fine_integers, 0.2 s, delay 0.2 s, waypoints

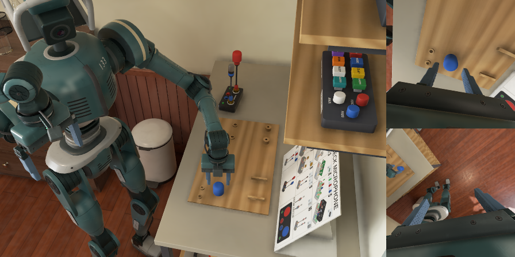R 321 -264 534, 0 0 -100, 0 -100 0, 110. L 452 175 74, 0 -1 -100, 85 53 0, 56. Base. Camera 931 -518 1152, -46 55 -69, 80 59 -6
32107,-26441,53363,-31409,7,-11,11000,45208,17466,7417,15213,27447,-60,5573,0,0,0

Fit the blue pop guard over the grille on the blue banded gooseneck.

32103,-26442,53292,-31409,4,-10,11000,45208,17466,6817,15215,27403,-106,5573,5,0,-3
